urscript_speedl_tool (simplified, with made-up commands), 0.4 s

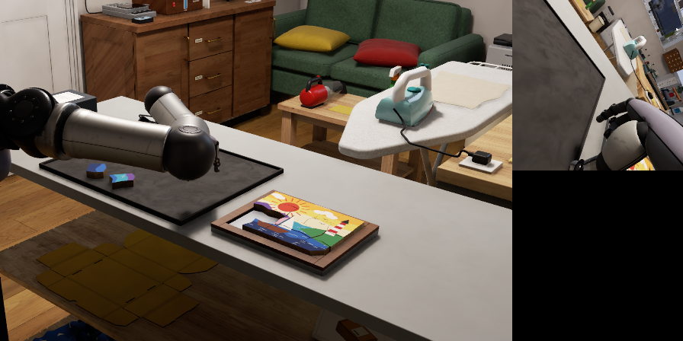R -100 607 1407, 9 99 -9, 77 -1 64, 43, tips 12 2 104, 12 77 105, 6 37 62, -9 33 55. Base. Camera 1522, 1 39 92, 100 -3 0

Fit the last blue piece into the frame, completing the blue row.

speedl(in_tool([0.257, -0.098, -0.024, 0.05, 0.12, 0.47]), a=5)
rq_move(118)
set_thumb([0.000, 0.000, 0.000])
set_index([0.000, 0.000, 0.000])
set_middle([0.000, 0.000, 0.000])
set_ring([0.000, 0.000, 0.000])
set_base([0.000, 0.000, 0.000])
